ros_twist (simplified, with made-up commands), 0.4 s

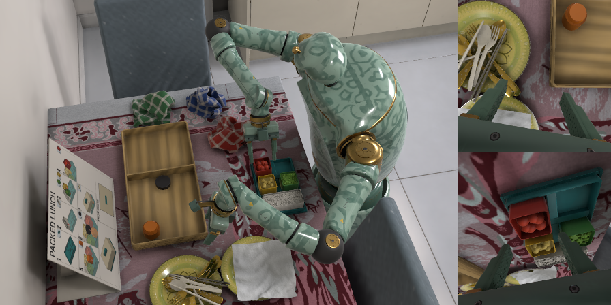R 371 20 86, 6 51 -86, -99 12 0, 66. L 619 275 150, 33 -9 -94, -28 -96 0, 76. Base. Camera 768 1131 1629, -15 -60 -79, -97 26 -1

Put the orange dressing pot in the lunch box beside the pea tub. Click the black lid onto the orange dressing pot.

right_twist: {linear: {x: 0.053, y: -0.027, z: 0.047}, angular: {x: -0.08, y: 0.10, z: -0.42}}
right_gripper: {position: 0.066}
left_twist: {linear: {x: 0.027, y: -0.023, z: -0.010}, angular: {x: 0.00, y: -0.02, z: 0.02}}
left_gripper: {position: 0.076}
cmd_vel: {linear: {x: 0.000, y: 0.000}, angular: {z: 0.000}}
